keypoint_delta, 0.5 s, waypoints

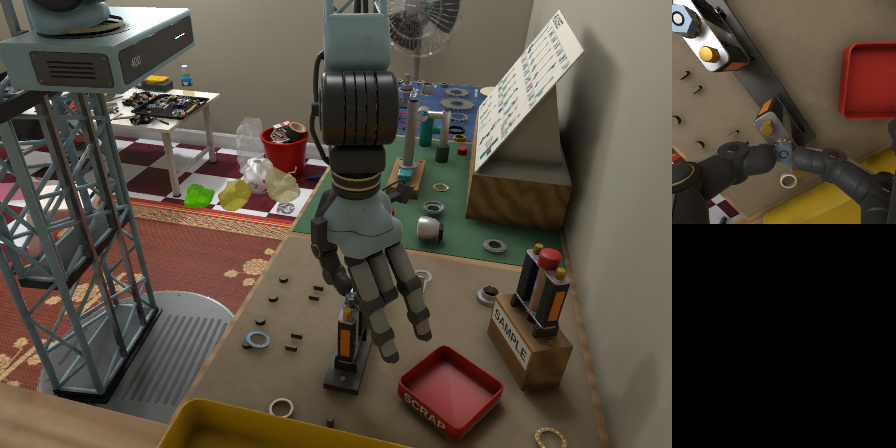R 26 473 548, 0 100 0, 62 0 -79, 13, tips 0 -19 157, 30 107 170, 0 17 160, -30 109 170. Base. Camera 1359, 0 54 84, 100 0 0

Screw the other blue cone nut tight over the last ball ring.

R500502501478499472522499527t500496500i500499500m500504500r500498501 B500500500
